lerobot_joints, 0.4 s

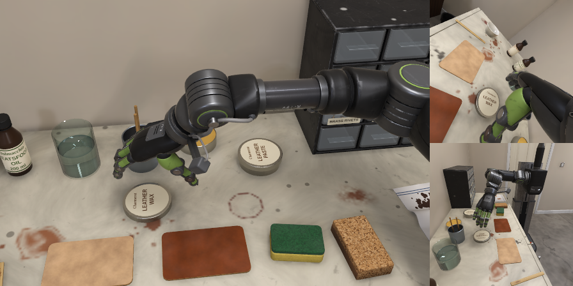R joints 135 83 48 88 74 64 -157, 516 -453 102, -8 -13 -99, 95 -31 -4, 83, tips 16 -17 107, 25 115 100, 7 117 105, -12 117 100, -33 111 80. Torso joints 737. Camera 475 115 654, -9 -76 -65, -99 12 0
{"j1.pos": 135.1, "j2.pos": 82.8, "j3.pos": 48.3, "j4.pos": 88.3, "j5.pos": 73.8, "j6.pos": 63.9, "j7.pos": -157.1, "grip.pos": 100, "thumb_x.pos": 15.9, "thumb_y.pos": -17.2, "thumb_z.pos": 107.0, "index_x.pos": 25.2, "index_y.pos": 115.0, "index_z.pos": 99.9, "middle_x.pos": 6.7, "middle_y.pos": 117.4, "middle_z.pos": 104.8, "ring_x.pos": -11.6, "ring_y.pos": 117.2, "ring_z.pos": 99.9, "little_x.pos": -32.5, "little_y.pos": 110.5, "little_z.pos": 80.4, "t1.pos": 737.2}

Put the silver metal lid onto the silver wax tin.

{"j1.pos": 129.3, "j2.pos": 74.9, "j3.pos": 46.4, "j4.pos": 75.1, "j5.pos": 79.7, "j6.pos": 56.1, "j7.pos": -160.5, "grip.pos": 100, "thumb_x.pos": 16.0, "thumb_y.pos": -17.1, "thumb_z.pos": 107.3, "index_x.pos": 25.1, "index_y.pos": 115.0, "index_z.pos": 99.9, "middle_x.pos": 6.6, "middle_y.pos": 117.6, "middle_z.pos": 104.9, "ring_x.pos": -11.5, "ring_y.pos": 116.8, "ring_z.pos": 100.0, "little_x.pos": -32.9, "little_y.pos": 110.3, "little_z.pos": 80.8, "t1.pos": 737.2}
